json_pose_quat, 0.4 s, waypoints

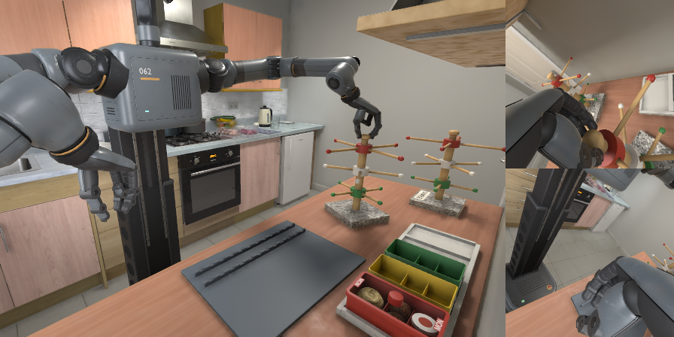R 387 -298 258, 0 0 -100, -41 91 0, 22, tips 17 28 123, 25 67 125, 6 66 125, -13 40 66. L 586 490 320, -1 6 -100, -77 -64 -3, 24, tips 16 -26 124, 25 -67 125, 6 -68 125, -13 -42 57. Base. Camera 872 -457 474, -62 72 -30, 76 65 0
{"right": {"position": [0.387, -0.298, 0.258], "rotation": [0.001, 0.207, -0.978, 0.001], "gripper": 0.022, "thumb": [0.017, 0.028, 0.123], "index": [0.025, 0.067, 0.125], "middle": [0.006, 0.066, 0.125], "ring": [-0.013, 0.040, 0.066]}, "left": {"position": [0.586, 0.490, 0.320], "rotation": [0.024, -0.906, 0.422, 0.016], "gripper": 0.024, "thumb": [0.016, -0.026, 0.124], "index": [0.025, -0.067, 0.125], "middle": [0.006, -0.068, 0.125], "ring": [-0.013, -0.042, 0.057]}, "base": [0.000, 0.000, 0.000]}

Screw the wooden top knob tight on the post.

{"right": {"position": [0.387, -0.299, 0.258], "thumb": [0.017, 0.027, 0.124]}, "left": {"position": [0.585, 0.488, 0.320], "rotation": [0.019, -0.800, 0.600, 0.019], "gripper": 0.010, "thumb": [0.019, -0.051, 0.116], "index": [0.024, -0.055, 0.121], "middle": [0.006, -0.056, 0.121], "ring": [-0.013, -0.041, 0.057]}}
